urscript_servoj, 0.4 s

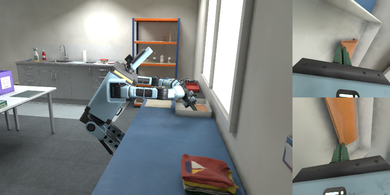R joints 123 14 -99 68 56 -68 -15, 741 -102 35, 61 -12 -78, 77 -15 62, 4. L joints 116 18 -87 60 60 -56 -50, 779 118 33, 62 -11 -78, 77 -14 63, 4. Torso joints 314. Base. Camera 239 -1915 662, 3 96 -27, 100 -3 2
servoj([2.1465, 0.2429, -1.7322, 1.1824, 0.9726, -1.1821, -0.2627]) # right
rq_move(245) # right
servoj([2.0283, 0.3096, -1.5124, 1.0487, 1.0417, -0.9782, -0.8782]) # left
rq_move(245) # left
set_torso([0.314])
set_base([0.000, 0.000, 0.0000])

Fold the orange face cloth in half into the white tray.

servoj([2.1424, 0.2456, -1.7317, 1.1878, 0.9755, -1.1870, -0.2601]) # right
rq_move(255) # right
servoj([2.0246, 0.3121, -1.5107, 1.0506, 1.0515, -0.9861, -0.8833]) # left
rq_move(255) # left
